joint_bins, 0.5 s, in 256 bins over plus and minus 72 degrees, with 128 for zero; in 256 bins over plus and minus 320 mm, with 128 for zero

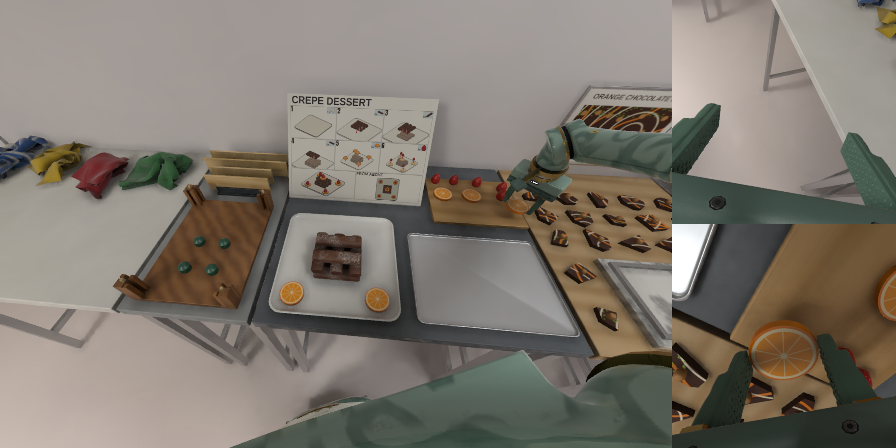R joints 97 69 -120 62 -105 70 -140, 456 -641 67, 7 -18 -98, 91 42 -1, 56. L joints 118 129 -74 127 101 -101 -119, 240 641 372, 58 50 -65, 65 -76 -1, 102. Torso joints 376. Base. Head -15 50. Camera 127 -20 549, 62 -17 -77, -26 -97 0

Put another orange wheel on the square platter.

137 123 121 157 114 131 163 128 128 128 128 128 128 128 128 237 128 128 128 128 128 128
